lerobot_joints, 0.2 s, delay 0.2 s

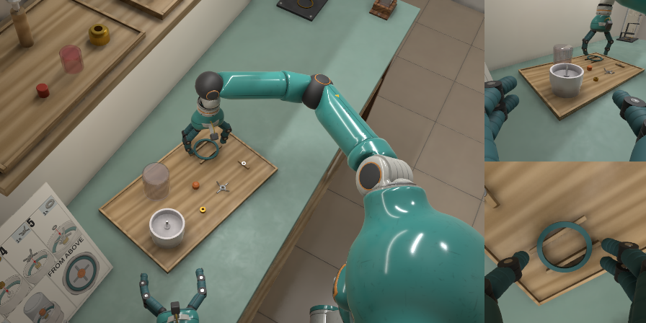R joints 61 81 -18 90 83 -102 -2, 514 -449 49, 0 2 -100, 92 38 0, 81, tips 0 -50 146, 12 48 147, -12 48 147. L joints 70 58 -43 106 -59 25 -144, 549 -7 116, 25 -96 -17, -97 -25 0, 108, tips 0 63 145, 12 -62 147, -12 -62 147. Torso joints 359. Base. Camera 460 494 1321, -3 -57 -82, -99 -7 9
{"right_j1.pos": 61.3, "right_j2.pos": 80.6, "right_j3.pos": -18.4, "right_j4.pos": 89.7, "right_j5.pos": 83.0, "right_j6.pos": -101.8, "right_j7.pos": -2.2, "right_grip.pos": 65, "right_thumb_x.pos": 0.0, "right_thumb_y.pos": -50.3, "right_thumb_z.pos": 145.7, "right_index_x.pos": 11.5, "right_index_y.pos": 48.3, "right_index_z.pos": 146.8, "right_middle_x.pos": -11.5, "right_middle_y.pos": 48.3, "right_middle_z.pos": 146.8, "left_j1.pos": 69.6, "left_j2.pos": 57.9, "left_j3.pos": -43.1, "left_j4.pos": 106.1, "left_j5.pos": -59.4, "left_j6.pos": 25.1, "left_j7.pos": -143.6, "left_grip.pos": 86, "left_thumb_x.pos": 0.0, "left_thumb_y.pos": 63.4, "left_thumb_z.pos": 145.3, "left_index_x.pos": 11.5, "left_index_y.pos": -61.7, "left_index_z.pos": 146.6, "left_middle_x.pos": -11.5, "left_middle_y.pos": -61.7, "left_middle_z.pos": 146.6, "t1.pos": 358.8, "forward.pos": 0.0, "left.pos": 0.0, "turn_left.pos": 0.0}

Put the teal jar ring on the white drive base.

{"right_j1.pos": 60.1, "right_j2.pos": 80.2, "right_j3.pos": -19.0, "right_j4.pos": 90.7, "right_j5.pos": 81.1, "right_j6.pos": -100.2, "right_j7.pos": -1.6, "right_grip.pos": 65, "right_thumb_x.pos": 0.0, "right_thumb_y.pos": -50.5, "right_thumb_z.pos": 145.6, "right_index_x.pos": 11.5, "right_index_y.pos": 48.6, "right_index_z.pos": 146.8, "right_middle_x.pos": -11.5, "right_middle_y.pos": 48.6, "right_middle_z.pos": 146.8, "left_j1.pos": 69.6, "left_j2.pos": 57.8, "left_j3.pos": -43.0, "left_j4.pos": 106.1, "left_j5.pos": -59.4, "left_j6.pos": 25.1, "left_j7.pos": -143.7, "left_grip.pos": 86, "left_thumb_x.pos": 0.0, "left_thumb_y.pos": 62.7, "left_thumb_z.pos": 145.0, "left_index_x.pos": 11.5, "left_index_y.pos": -62.4, "left_index_z.pos": 146.2, "left_middle_x.pos": -11.5, "left_middle_y.pos": -62.4, "left_middle_z.pos": 146.2, "t1.pos": 358.8, "forward.pos": 0.0, "left.pos": 0.1, "turn_left.pos": 0.0}
